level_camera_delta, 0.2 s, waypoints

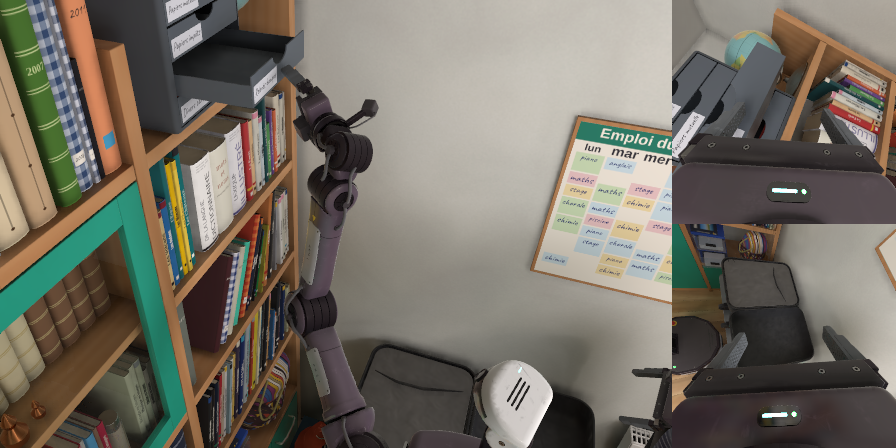R 717 1080 805, -47 67 58, 46 -37 81, 110. L -64 466 1040, -48 -10 87, 25 94 25, 110. Camera 2351, 2 60 80, 100 -3 0

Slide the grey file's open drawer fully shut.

R498499501500500500500 L484503505499500498500
